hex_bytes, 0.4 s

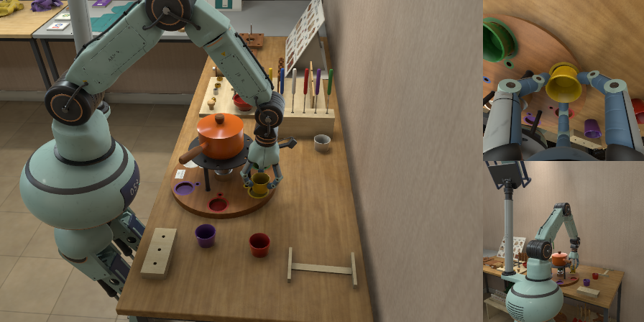R 31 815 946, -10 99 6, -9 5 -99, 47, tips 0 -31 146, 28 16 146, -26 16 145. Base. Camera 882, -2 62 79, 100 3 0

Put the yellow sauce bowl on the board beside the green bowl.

7C280E87182582C816C60800800800800800800800800800800800800
